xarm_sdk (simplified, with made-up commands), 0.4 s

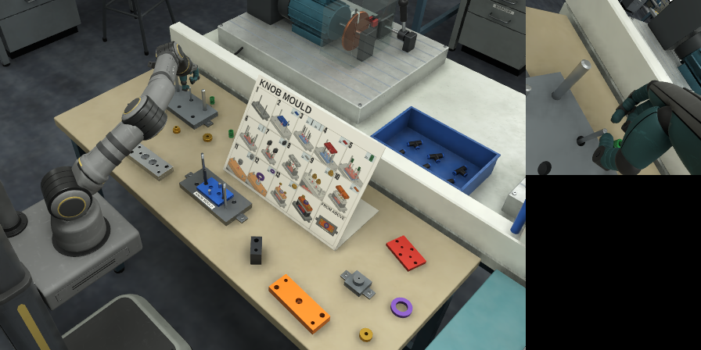R 616 221 73, 0 0 -100, 94 34 0, 9, tips 15 24 90, 15 54 91, 6 36 62. Base. Camera -239 -983 1151, 49 50 -71, 72 -70 0
arm.set_servo_cartesian([616.0, 221.1, 72.7, -179.9, -0.1, 109.9])
arm.set_gripper_position(90)
arm.move_thumb(14.8, 24.3, 90.4)
arm.move_index(14.9, 54.5, 91.4)
arm.move_middle(5.5, 36.3, 61.9)
base.move(0.0, 0.0, 0.0)

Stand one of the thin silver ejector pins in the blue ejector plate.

arm.set_servo_cartesian([616.1, 221.5, 58.3, -179.9, -0.1, 109.9])
arm.set_gripper_position(94)
arm.move_thumb(14.8, 24.0, 90.5)
arm.move_index(14.4, 55.0, 92.2)
arm.move_middle(5.5, 36.4, 61.4)
base.move(0.2, 0.1, 0.0)
